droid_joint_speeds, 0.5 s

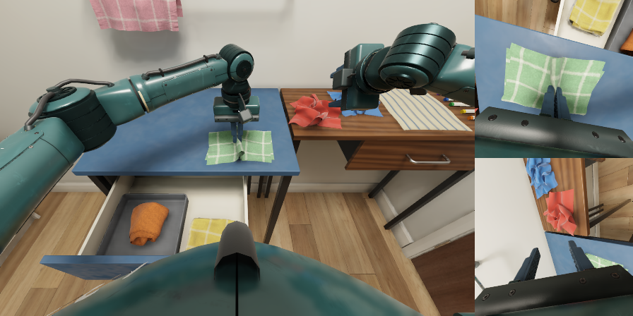R joints 86 59 -76 121 49 -76 -26, 540 -234 354, 77 0 -64, -64 0 -77, 56. L joints 82 7 -82 67 81 -93 -121, 530 -1 211, 0 -2 -100, 0 100 -2, 3. Torso joints 291. Base. Head 0 48. Camera 108 0 593, 67 0 -74, 0 -100 0

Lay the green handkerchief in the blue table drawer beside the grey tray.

[0.00, 0.00, 0.00, 0.00, 0.00, 0.00, 0.00, 0.49, 0.16, 0.00, 0.12, 0.04, 0.10, -0.19, 0.04, 0.96, 0.000, 0.000, 0.000, 0.000, 0.00, 0.00]
